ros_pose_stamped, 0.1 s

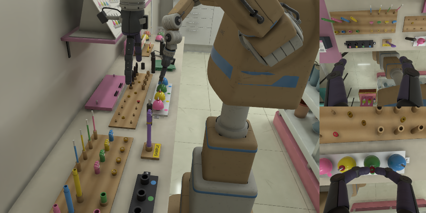R 316 -379 90, 21 -2 -98, -10 -100 0, 9, tips 0 -14 130, 0 11 131. L 341 225 409, 0 0 -100, 0 -100 0, 126, tips 0 75 146, 0 -74 147. Base. Camera 216 854 677, 7 -85 -52, -99 -10 3
right_pose: {position: {x: 0.3163, y: -0.3789, z: 0.0896}, orientation: {x: 0.993, y: -0.049, z: 0.105, w: 0.004}}
right_gripper: {position: 0.0090}
right_thumb: {thumb_x: 0.0000, thumb_y: -0.0141, thumb_z: 0.1301}
right_index: {index_x: 0.0000, index_y: 0.0114, index_z: 0.1310}
left_pose: {position: {x: 0.3414, y: 0.2247, z: 0.4089}, orientation: {x: -1.000, y: 0.000, z: 0.001, w: 0.000}}
left_gripper: {position: 0.1261}
left_thumb: {thumb_x: 0.0000, thumb_y: 0.0746, thumb_z: 0.1460}
left_index: {index_x: 0.0000, index_y: -0.0740, index_z: 0.1466}
base: {forward: 0.0000, left: 0.0000, turn_left: 0.000}

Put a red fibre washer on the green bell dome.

right_pose: {position: {x: 0.3161, y: -0.3792, z: 0.0810}, orientation: {x: 0.993, y: -0.049, z: 0.105, w: 0.005}}
right_gripper: {position: 0.0000}
right_thumb: {thumb_x: 0.0000, thumb_y: -0.0121, thumb_z: 0.1290}
right_index: {index_x: 0.0000, index_y: 0.0084, index_z: 0.1297}
left_pose: {position: {x: 0.3418, y: 0.2247, z: 0.4087}, orientation: {x: -1.000, y: 0.000, z: 0.001, w: 0.000}}
base: {forward: 0.0000, left: -0.0001, turn_left: 0.000}
